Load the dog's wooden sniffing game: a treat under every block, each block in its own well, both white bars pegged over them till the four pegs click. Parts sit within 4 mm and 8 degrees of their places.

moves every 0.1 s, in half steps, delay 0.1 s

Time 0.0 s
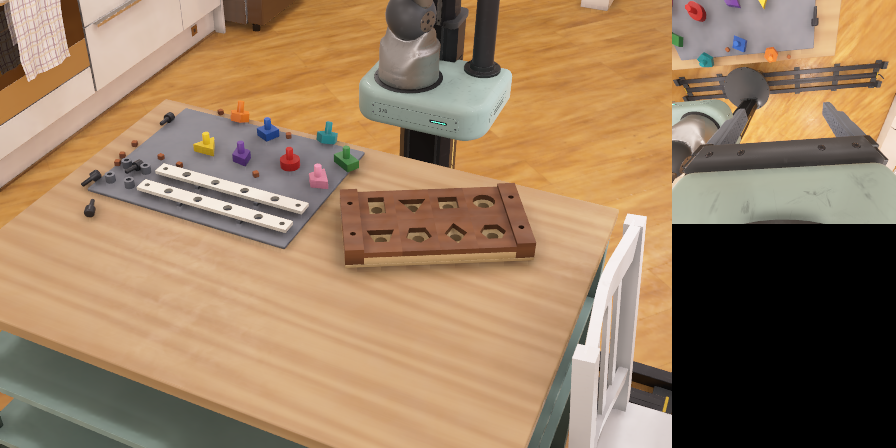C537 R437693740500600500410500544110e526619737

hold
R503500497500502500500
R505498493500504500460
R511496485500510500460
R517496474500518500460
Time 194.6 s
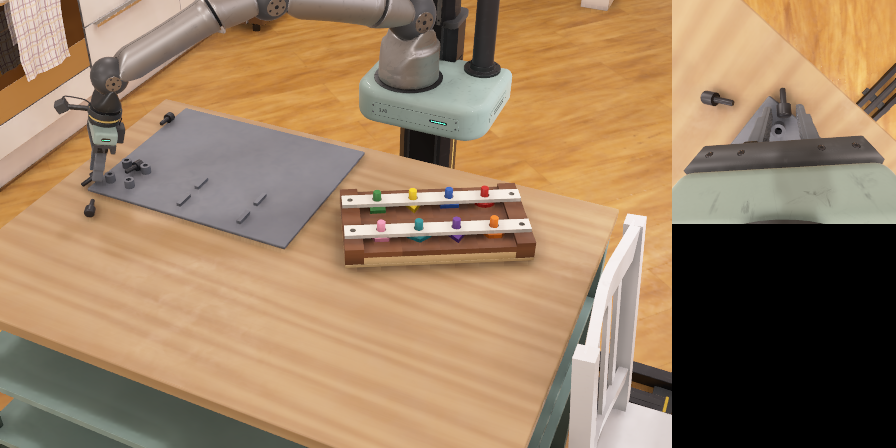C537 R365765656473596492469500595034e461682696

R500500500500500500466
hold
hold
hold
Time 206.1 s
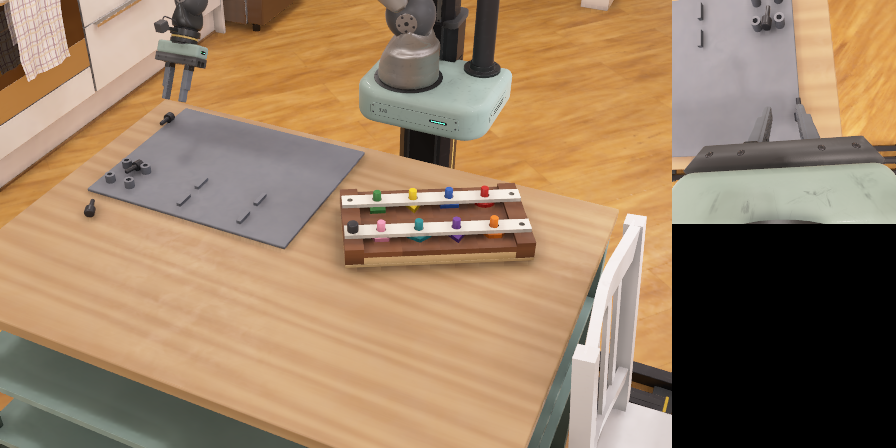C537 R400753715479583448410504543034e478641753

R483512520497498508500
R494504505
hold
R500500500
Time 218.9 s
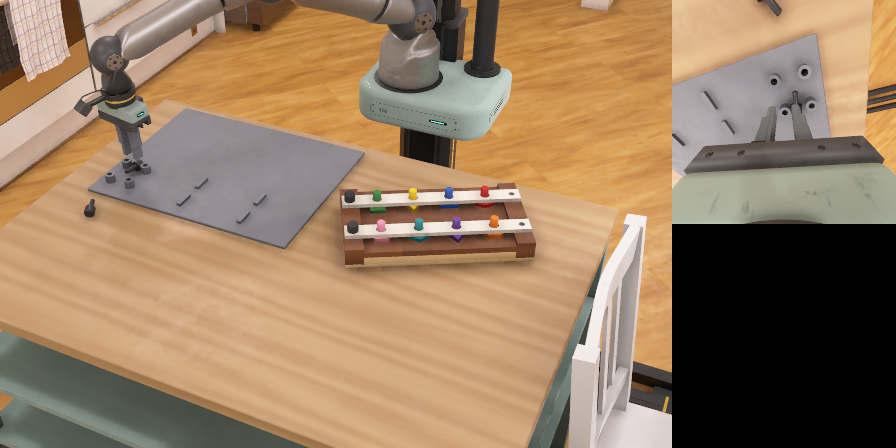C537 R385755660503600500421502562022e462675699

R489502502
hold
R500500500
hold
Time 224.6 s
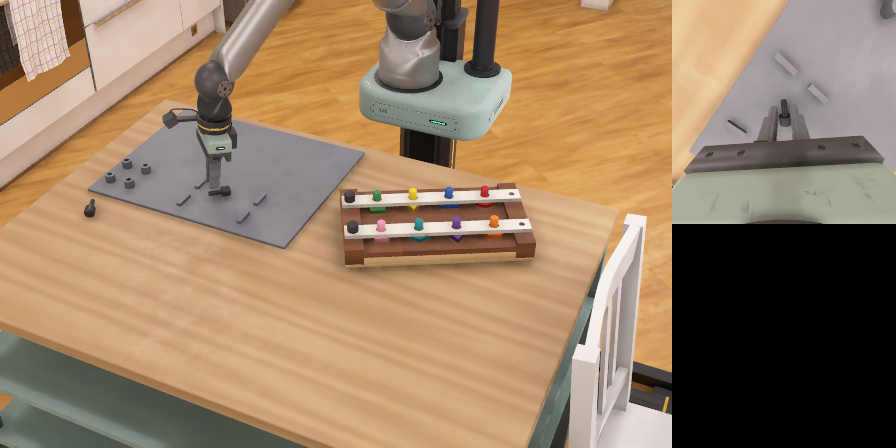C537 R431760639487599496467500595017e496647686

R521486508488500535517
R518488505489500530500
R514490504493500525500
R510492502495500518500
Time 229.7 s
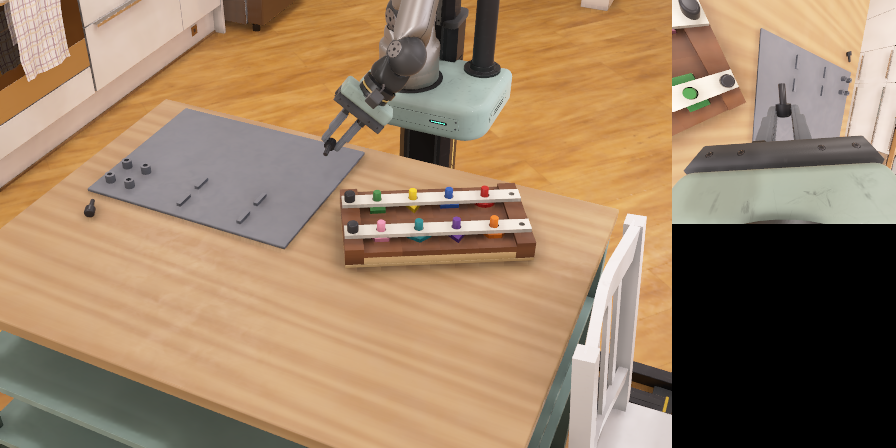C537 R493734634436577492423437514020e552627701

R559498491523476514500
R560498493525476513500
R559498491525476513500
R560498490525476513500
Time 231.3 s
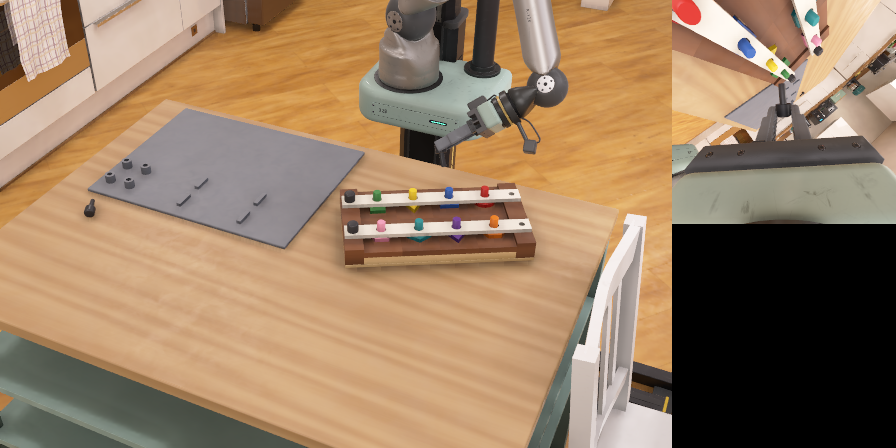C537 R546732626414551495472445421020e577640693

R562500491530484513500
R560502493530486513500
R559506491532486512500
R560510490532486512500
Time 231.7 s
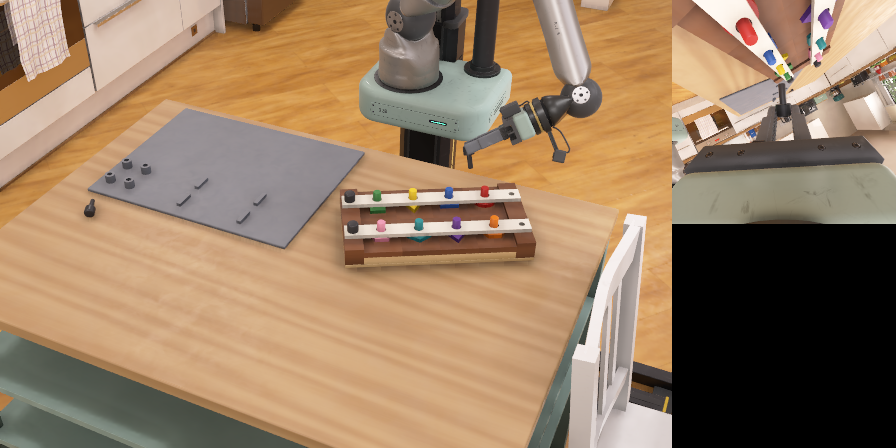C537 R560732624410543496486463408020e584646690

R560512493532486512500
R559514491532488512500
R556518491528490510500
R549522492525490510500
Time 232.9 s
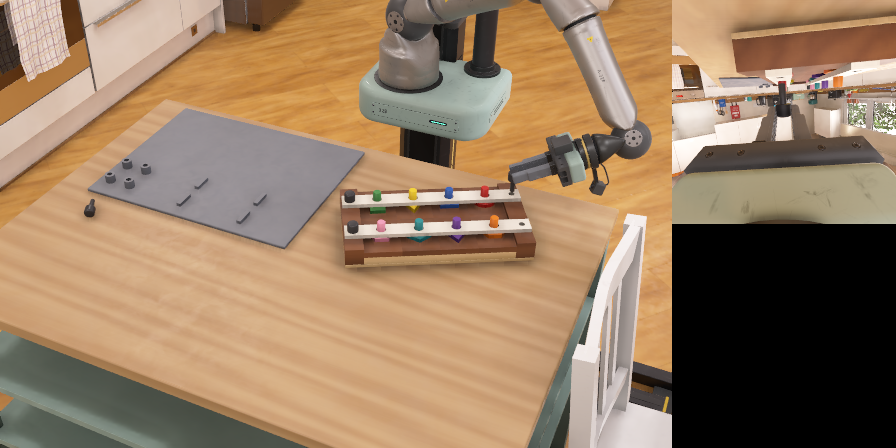C537 R581745621405531497503500400020e598668680

hold
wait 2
R501502502500498503500
R501504504
R501508504500498503500
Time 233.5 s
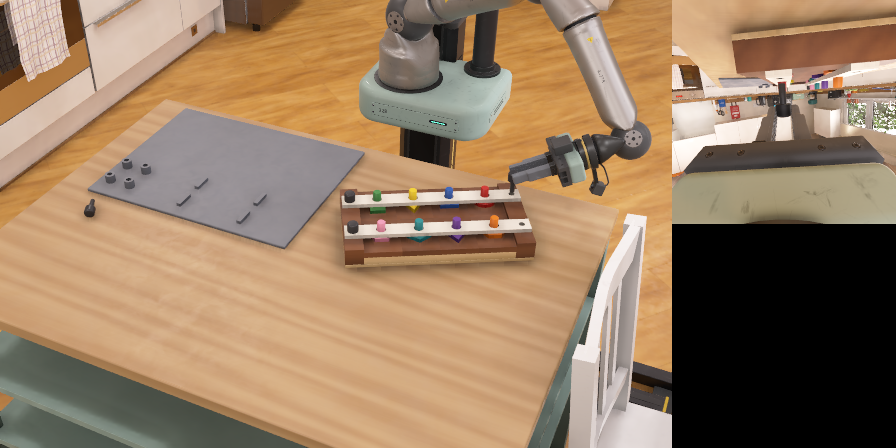C537 R581746622405531496504500400020e598669680

R500510500
R500512500
R500510500
R500510500
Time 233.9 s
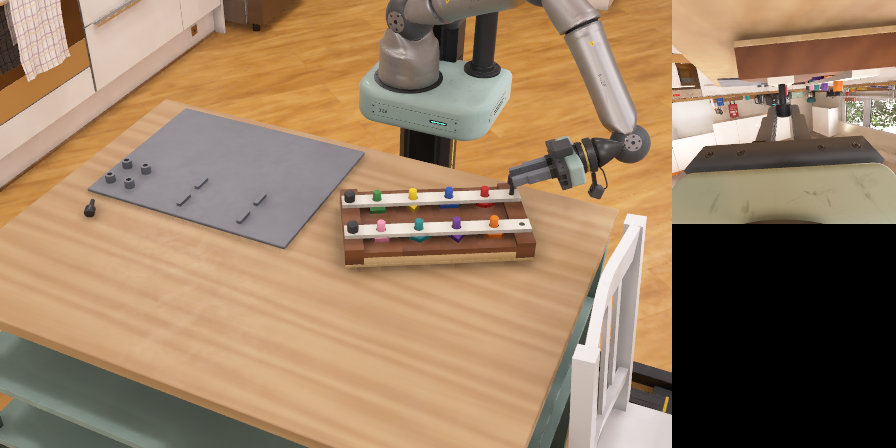C537 R581748622405529496505500400020e599670680

R500510500
R500510500
R500512500
hold
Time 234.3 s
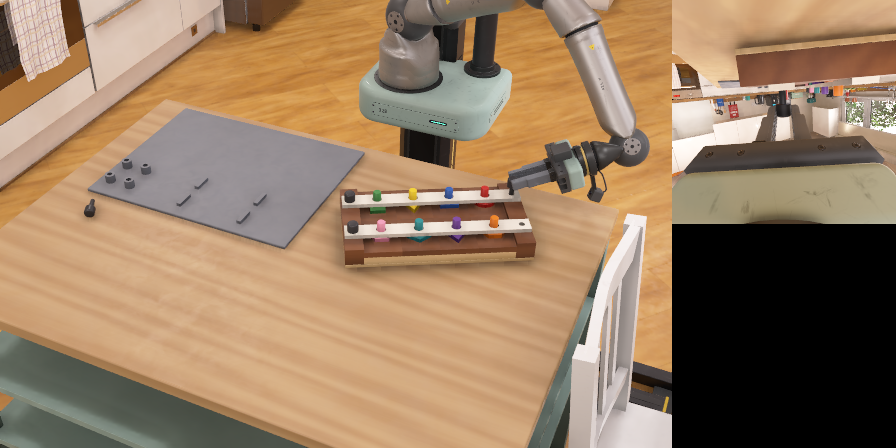C537 R581750622405529496505500400020e599671679

R500506500
hold
hold
R500508500
R500514500
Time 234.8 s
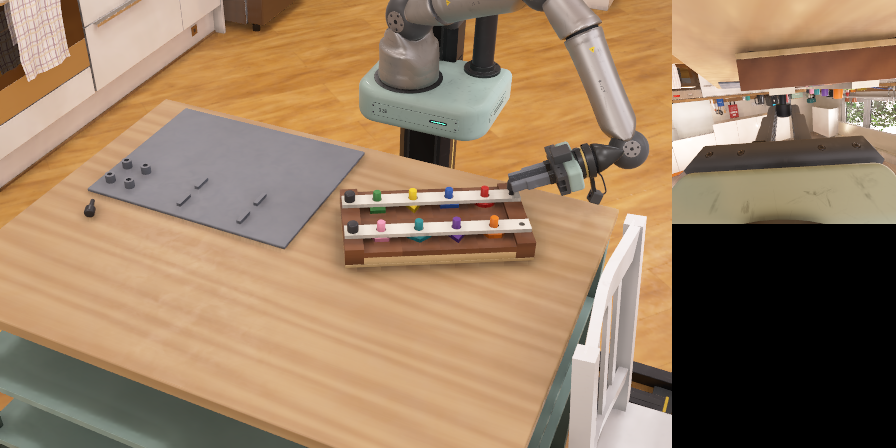C537 R581751622405529496505500400020e600672679

R500518500
R498520501
R498524501
R498522501
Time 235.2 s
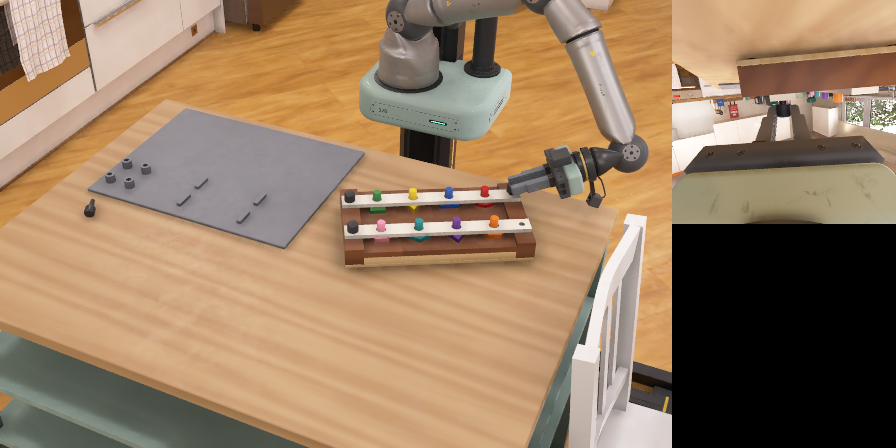C537 R581753622404529495505500400020e600674679

R500522500
R500524500
R500528500
hold
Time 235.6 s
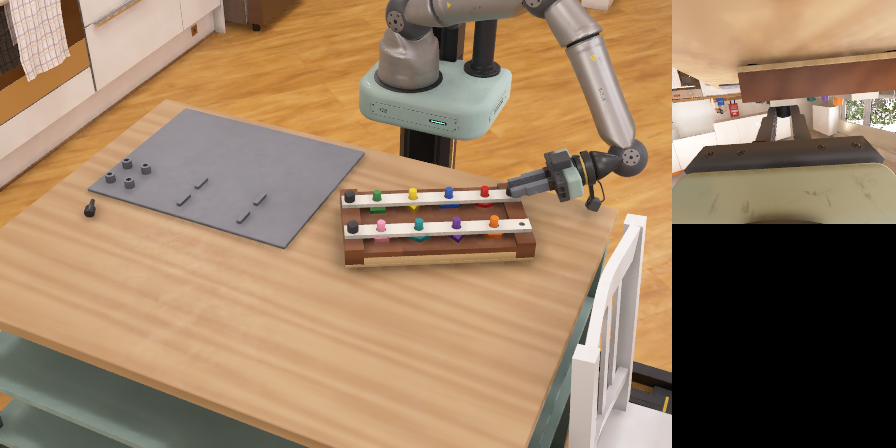C537 R581754622404527496504500400020e601676678

R498530501
R498528501
R498518501
R498510501503500492500
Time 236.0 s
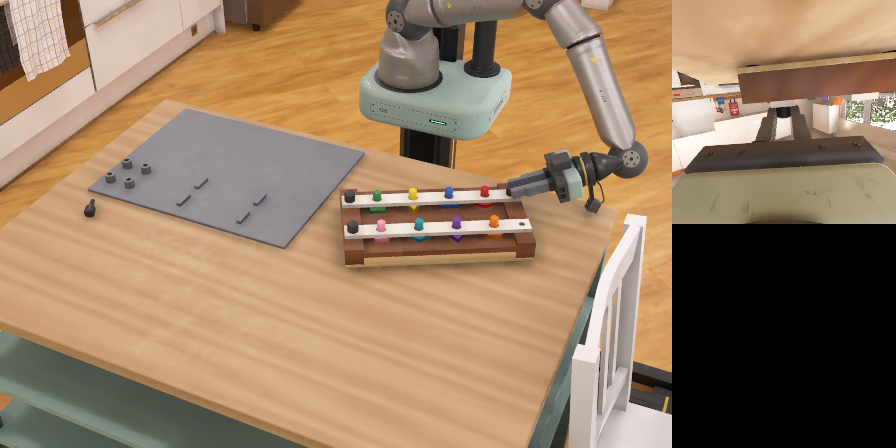C537 R581754622404526496504499400020e601676678

R498508501
hold
hold
R500504500502500499500
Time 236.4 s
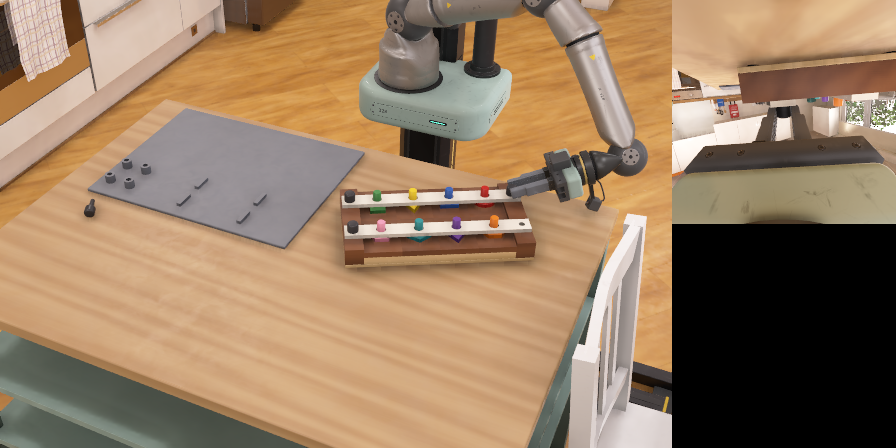C537 R581754622404529496504500400020e600675678

R500502500500500500510
R500500500500500500509
hold
hold
hold
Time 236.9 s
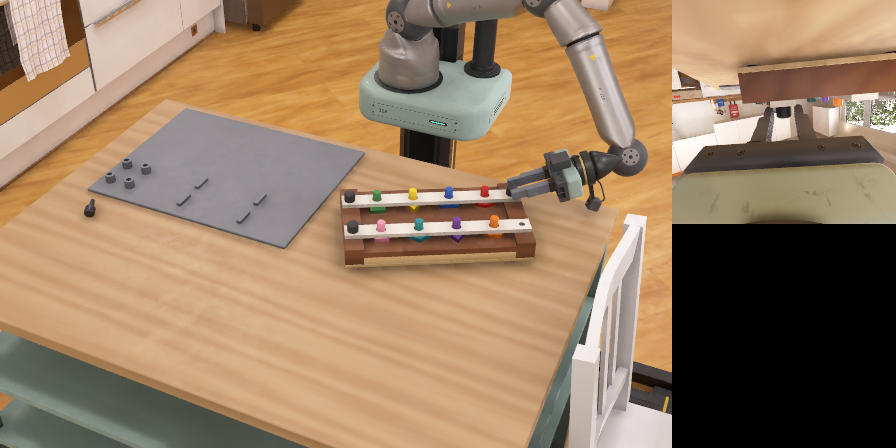C537 R581754622404528496504500400029e600675678

R500498500
R500492500
R498484501
R496476501
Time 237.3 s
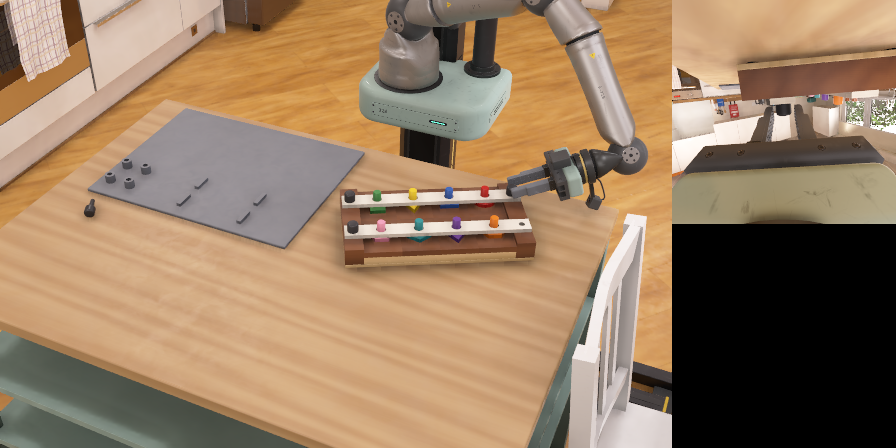C537 R581753622404529496504500400029e600674678

R487470501497502497500
R473468500493502495500
R452472502489504491500
R432476504485506486510e465440515
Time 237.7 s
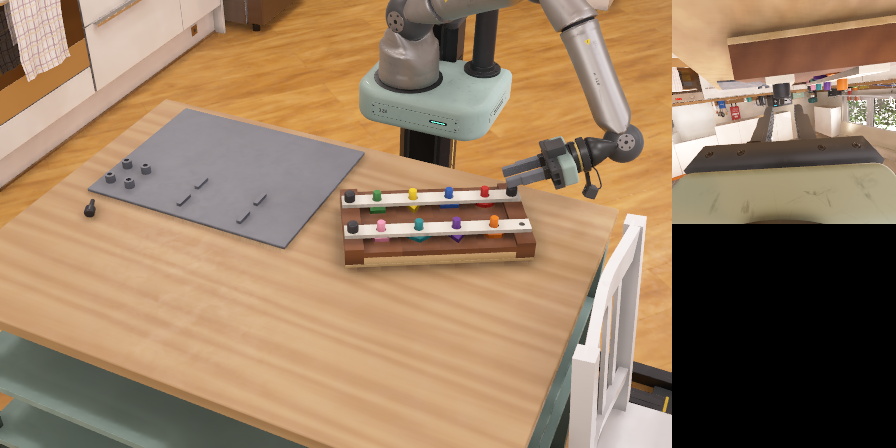C537 R577747622405531496503496400029e598668680

R413480504480508483500
R403484505477510480500
R396484506479512479500
R396484506479512479500
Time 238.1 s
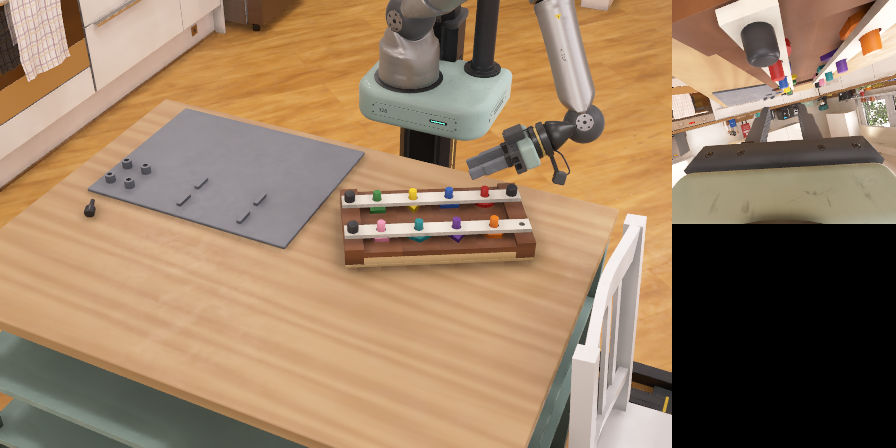C537 R557743623410543496495481402039e588654683

R398486505477514480500
R396486506477514480500
R396488506480514480500
R396492506480514480500
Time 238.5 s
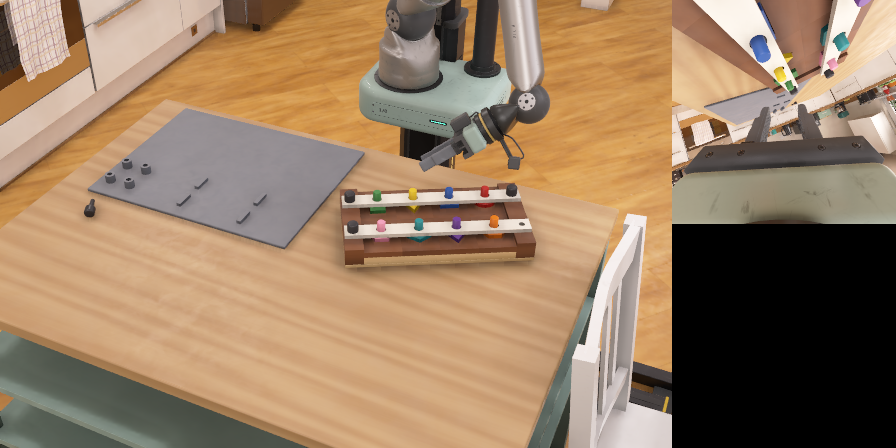C537 R534739624417556497481467407039e574642687

R396496503477516480500
R396498506476516481500
R398502505479516482500
R396504503479516482500
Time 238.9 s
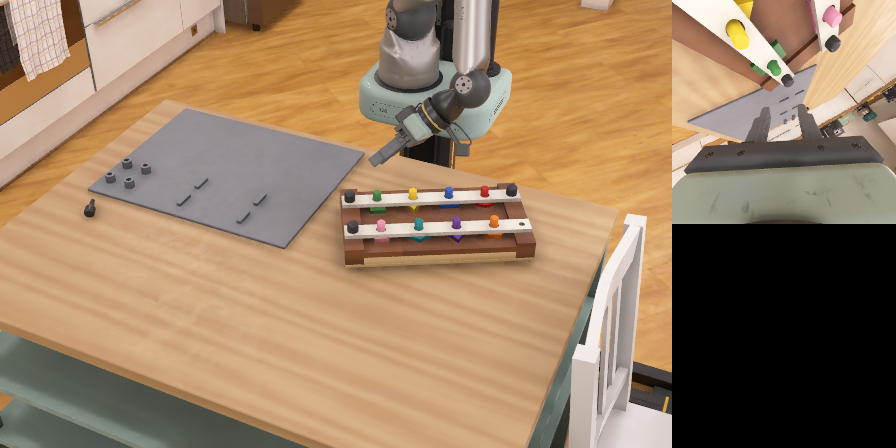C537 R511739625426567496465456417039e560635690

R395502504477516480500
R396502506477516480500
R395502504479518482500
R396502503479518482500
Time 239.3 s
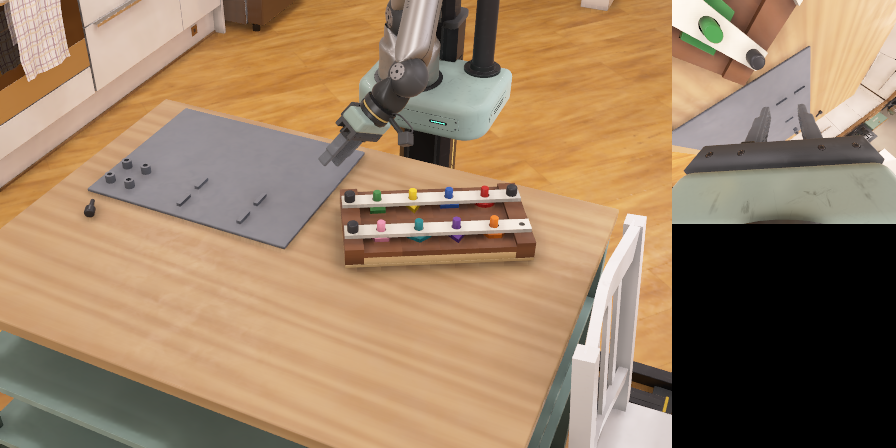C537 R488739626436577493448450431039e548632691

R396502503479518482500
R396502503477518483500
R396502503477518483500
R395502502476518481500
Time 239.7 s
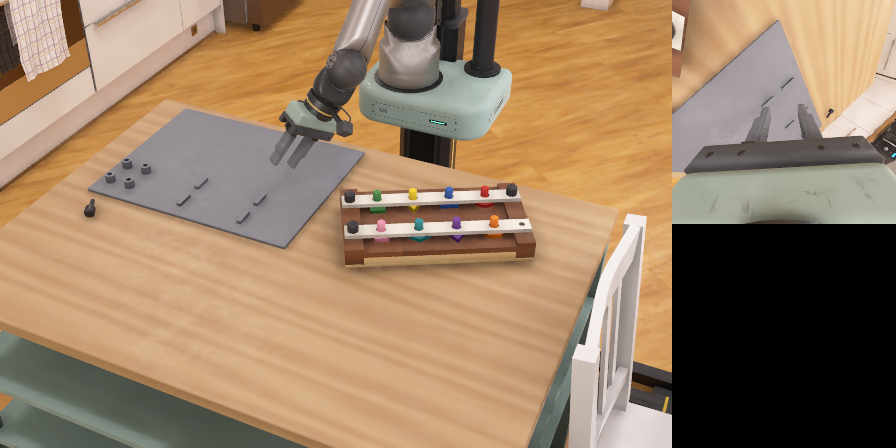C537 R465740626446583488432448448039e535631691

R395502502476518481500
R396500503476520481500
R395500504476520481500
R395502504477518483500
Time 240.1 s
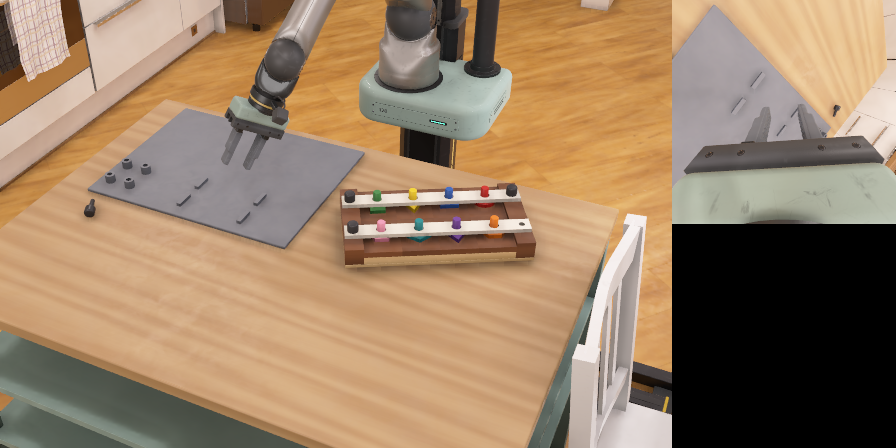C537 R442740626456587480419451468039e517633693

R395506502479518482500
R396510503477520480500
R396518503477520480500
R399522503476518481500
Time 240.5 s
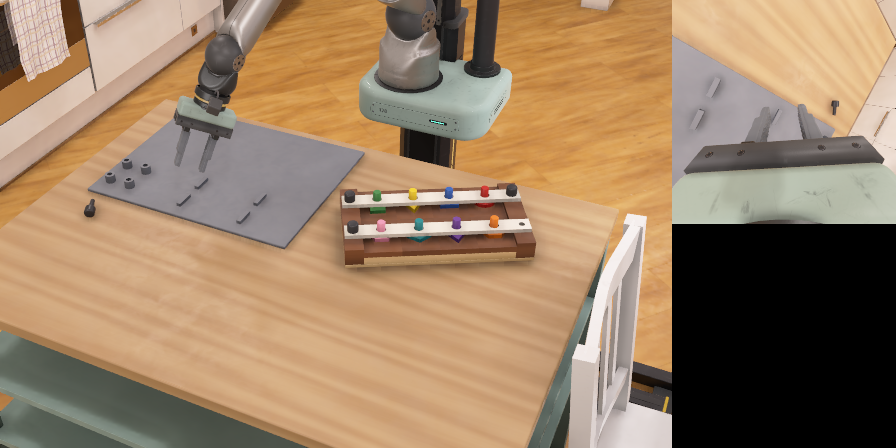C537 R419742627465589471409460488039e496640697

R399528500476518481500
R398532502476518481500
R401534502477518480500
R401532502477518480500
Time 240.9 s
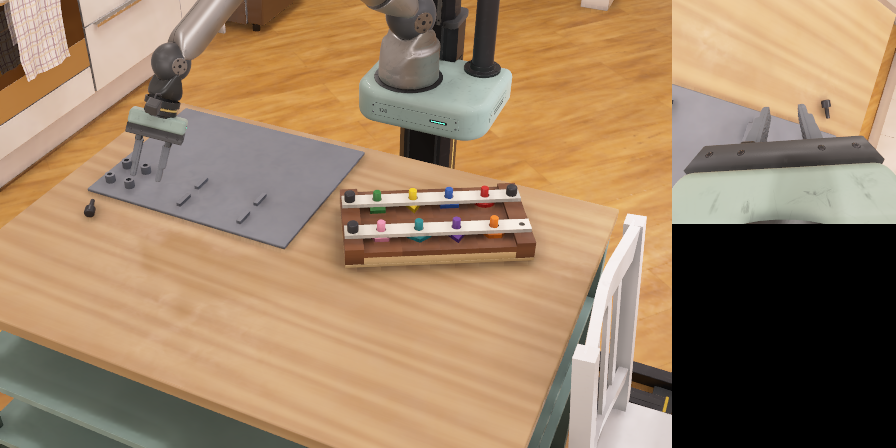C537 R396748627473587459404474507039e475653703

R402532501479516479500
R406532499480516480500
R421526500483514483500
R436520500485510486500
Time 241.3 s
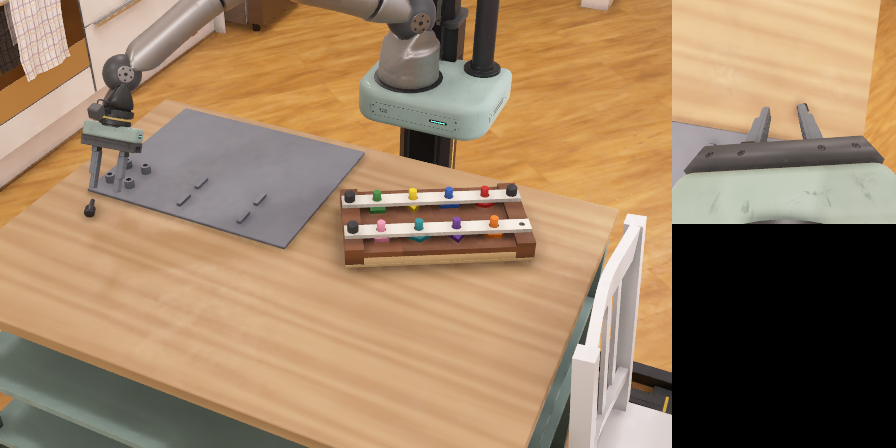C537 R376755627481584449403492522039e458675706

R455512500489508491500
R473508500495504494500
hold
R497502500
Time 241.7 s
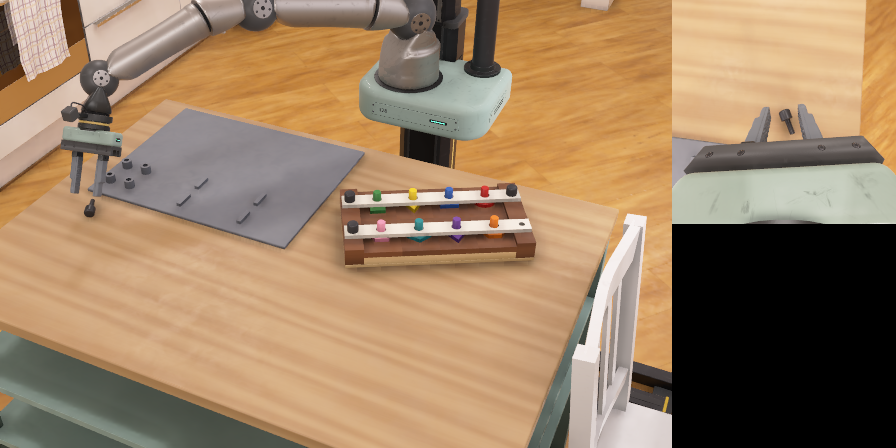C537 R367757627485582445404500526039e453692705

hold
hold
R500502497496502501500
R500504497493502504500
R500512497490500504500
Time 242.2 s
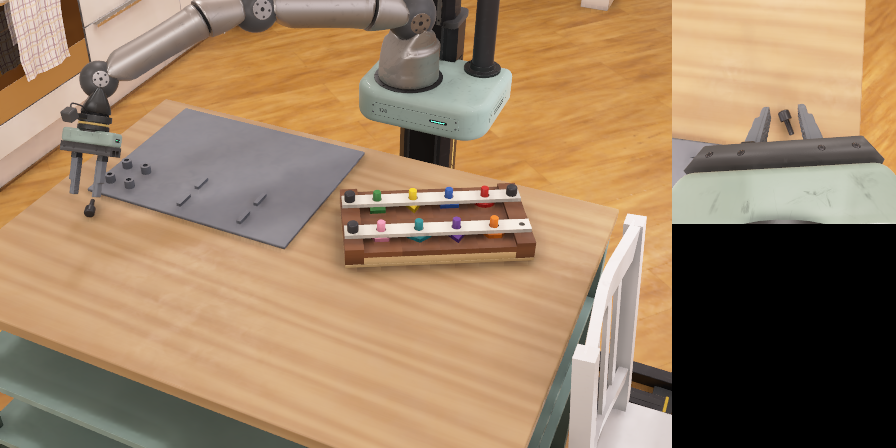C537 R367758627484581444404500527039e453692705

R499518496487500503500
R499528496487500503500
R499530498490500504500
R499532498
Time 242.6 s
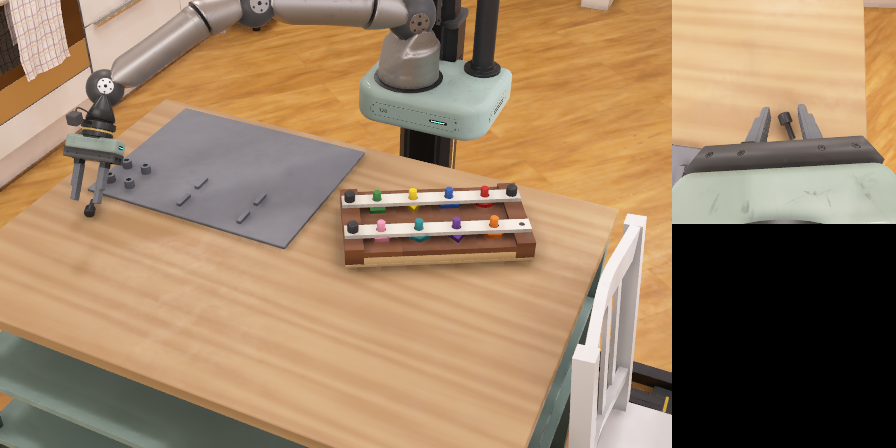C537 R367762626482576437404500527039e451692709

R500530500
R502520499
R500510500
R500506500
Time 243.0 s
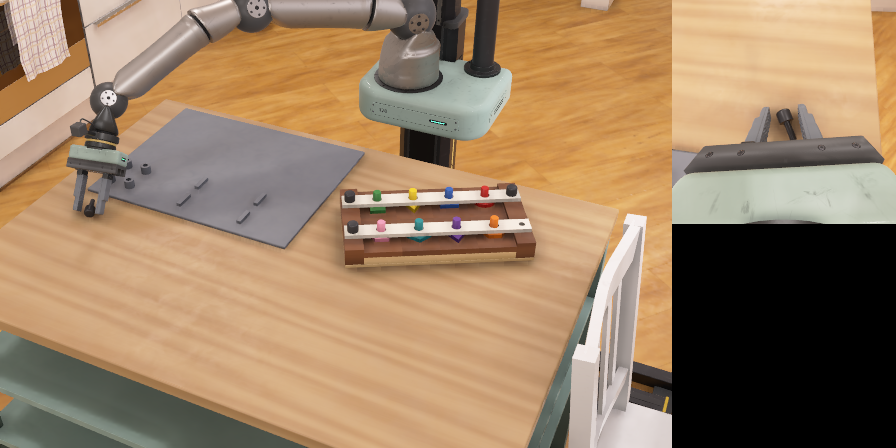C537 R367768626482574435404500527039e450695710

hold
hold
R500500500500500500461
hold
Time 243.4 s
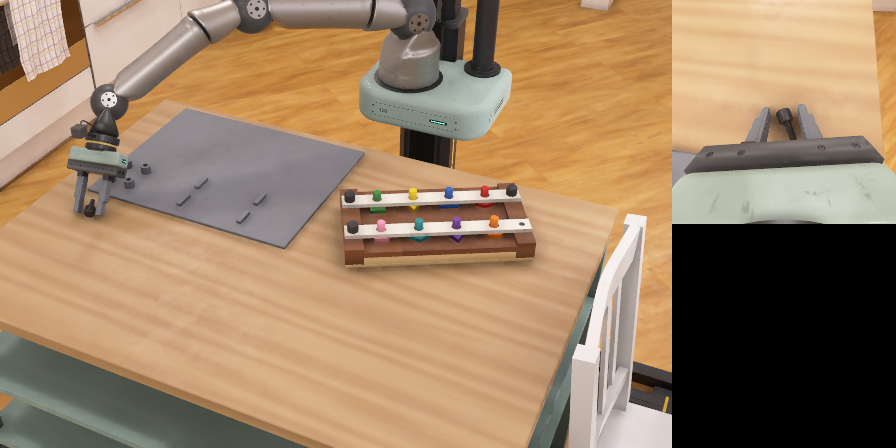C537 R367768626482574435404500527039e450696710

hold
hold
hold
R500496500
R500492500
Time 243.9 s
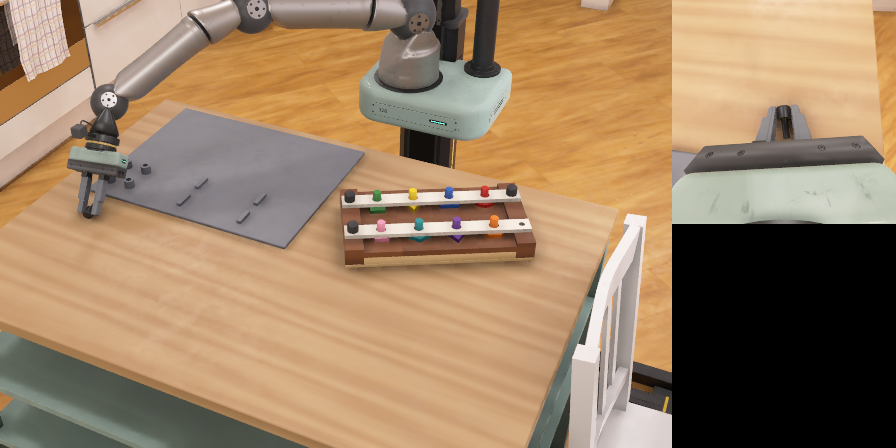C537 R367768626482574435404500527020e450696710

R503484500
R507478502500498500500
R521470503503492500500
R538470501504486499500
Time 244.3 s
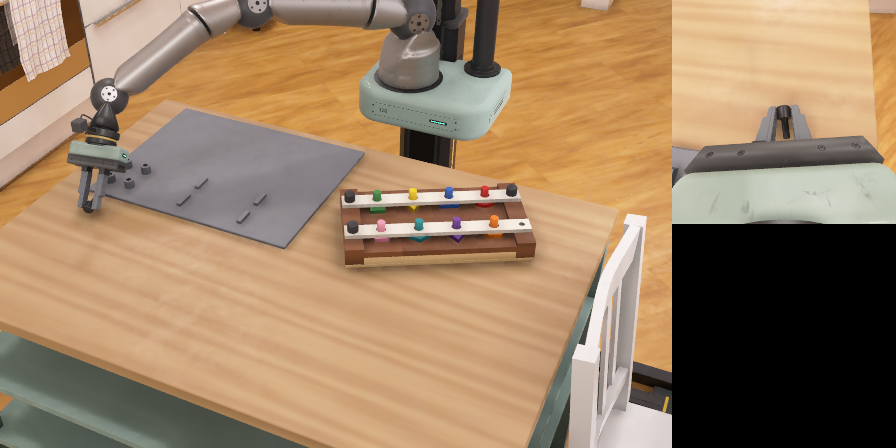C537 R368764626482574435403500526020e450693711

R557468501506478498500
R572472503507472499500
R583476504506468500500
R589480504506466498500
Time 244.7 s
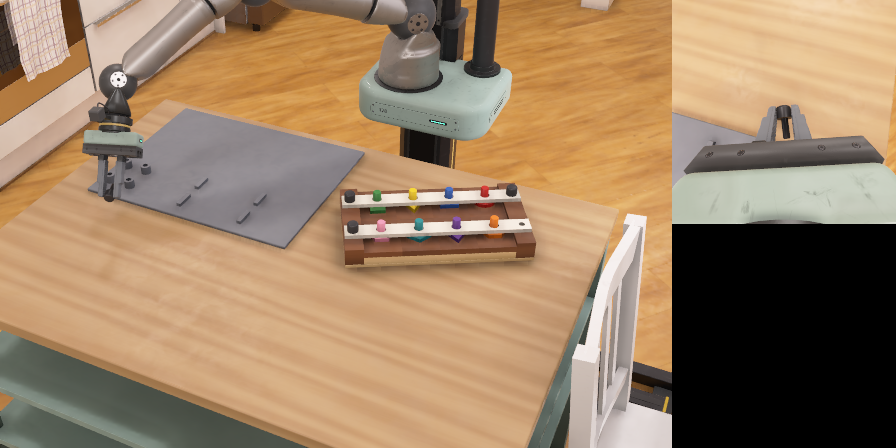C537 R382758627493577437400499509020e452682714

R590488503505466496500
R592494505502464496500
R590500506500464497500
R590504506499464498500
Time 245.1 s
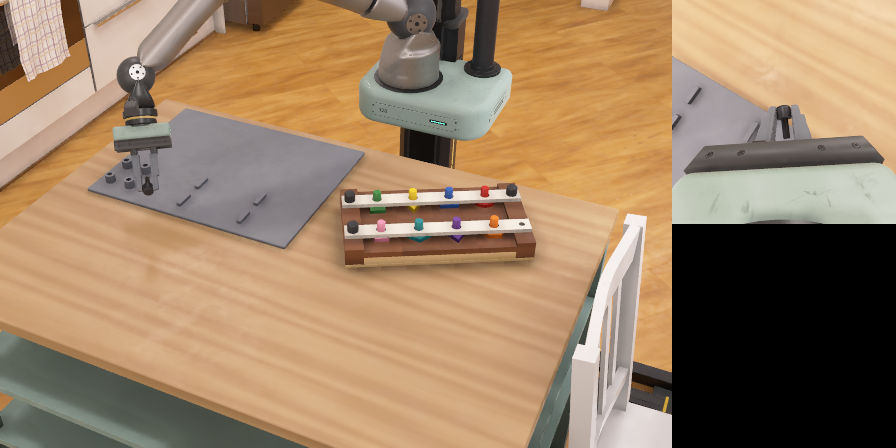C537 R402756628511579439402500482020e455673719

R590510503497466497500e505486514
R587516506496466495500e502492511
R583522504495468497500
R573524505495472497500
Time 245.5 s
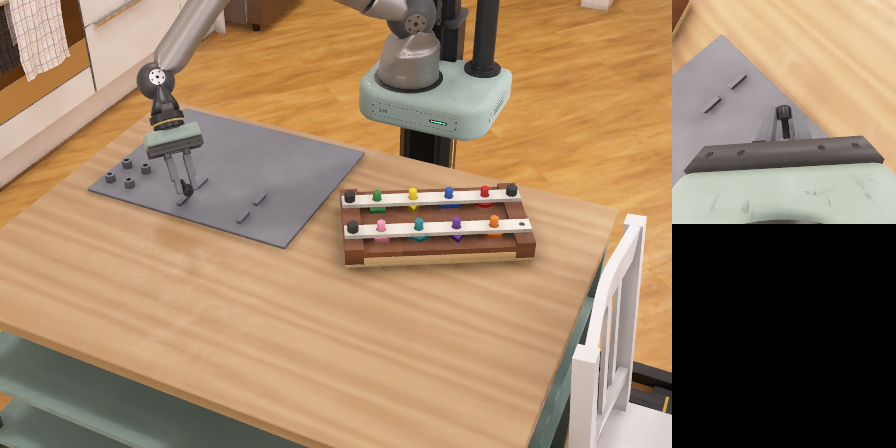C537 R421758629528577443410501457020e456669723

R555526502495480497500
R537526502496486498500
R520522501499492498500
R508518501
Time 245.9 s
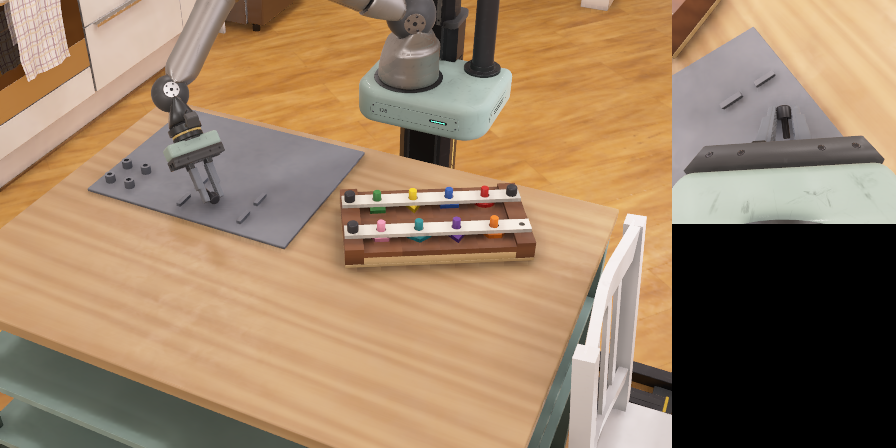C537 R432764630537574444416501445020e454672725

R503514500
R500508500
hold
hold
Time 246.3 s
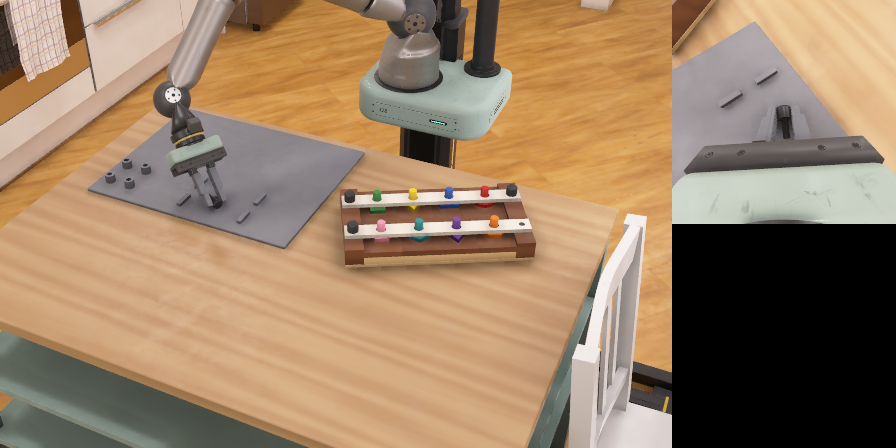C537 R433766630538574445417501445020e453673725

hold
R500500500500500500514
hold
hold
hold
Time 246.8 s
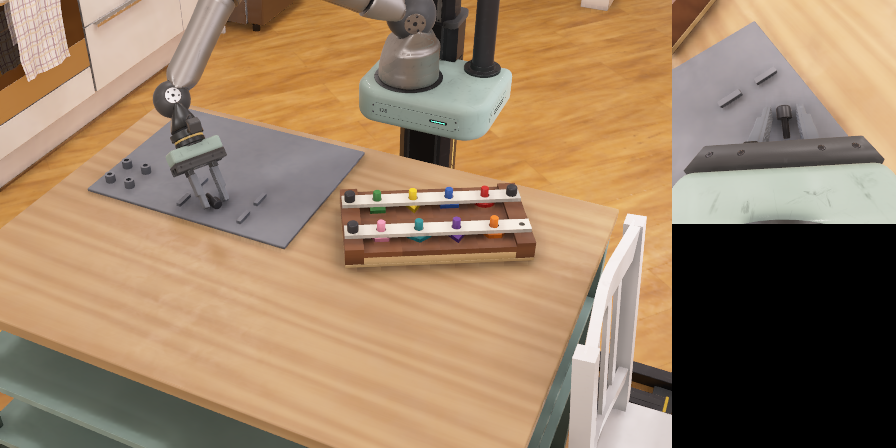C537 R433766630538574445417501445034e453673725

R500498500
R500494500
R500488500
R500482500501500502500
R500480500505500503500
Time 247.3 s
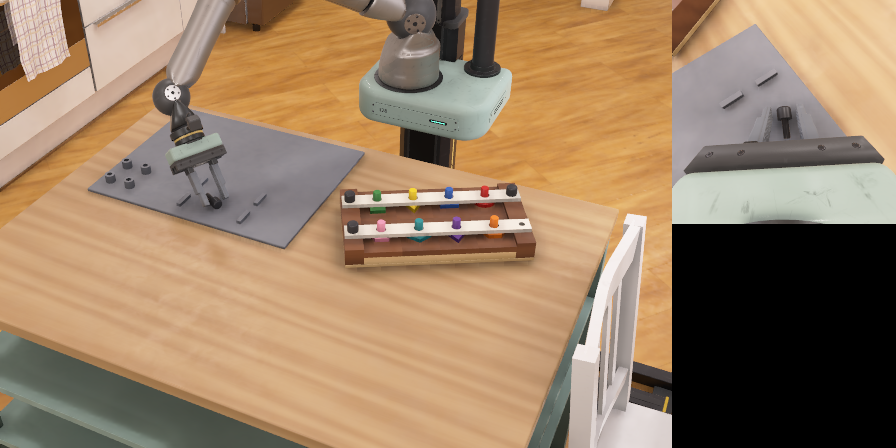C537 R433764630538575445417501445034e454673725

R500480500511498506500
R500484500516498512500
R500492500523500517500
R500496500530500519500
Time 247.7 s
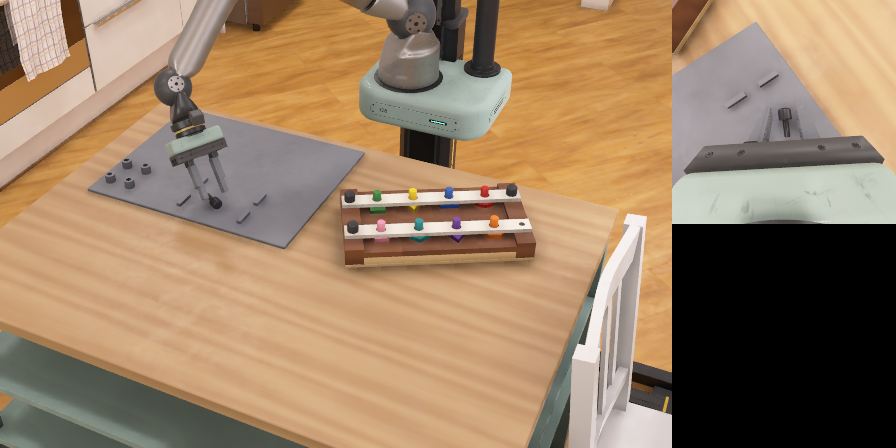C537 R433761630532582453417501444034e458666721

R498500501531500520500
R498500501531500520500
R498498501531500520500
R498498501531500520500
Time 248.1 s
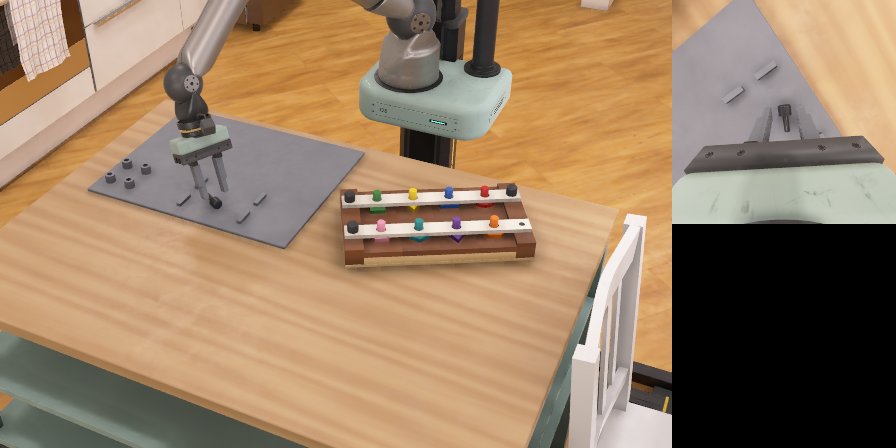C537 R432761630519594473417501445034e467659709

R498498504533500522500
R497498503533498522500
R498496501531498520500
R500498503531500520500
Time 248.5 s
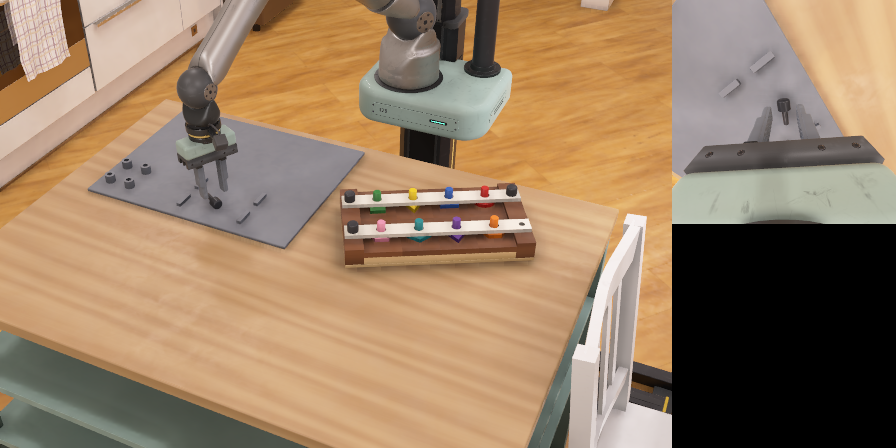C537 R432760631503600497417501444034e476656696

R498496501533500522500
R498496501533500522500
R498494501531500520500
R498494504531498520500
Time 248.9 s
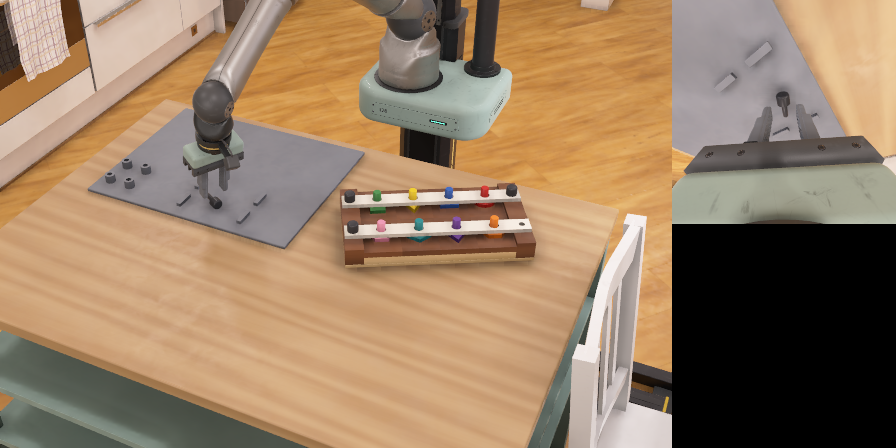C537 R432759631487597520417500444034e485658685

R500494503533498522500
R498492501533500522500
R500492500531500520500
R498494501531500520500
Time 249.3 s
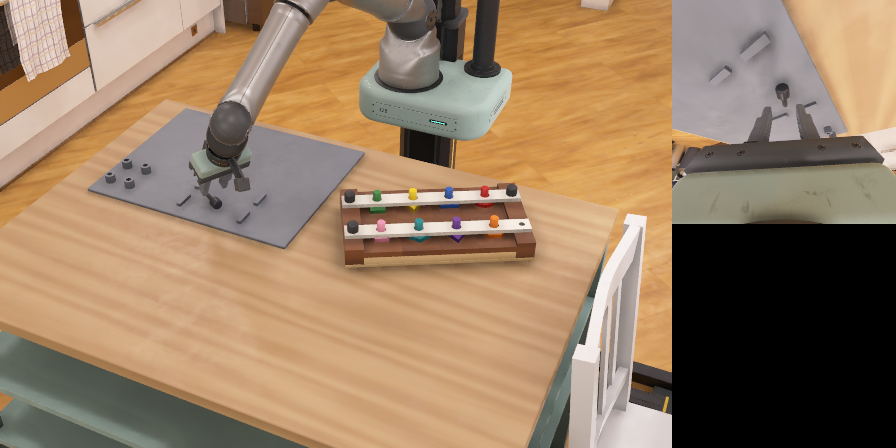C537 R431757632472586542417500444034e492663674

R500492503531500520500
R500492500529500517500
R500492500523500514500
R500494500518498511500
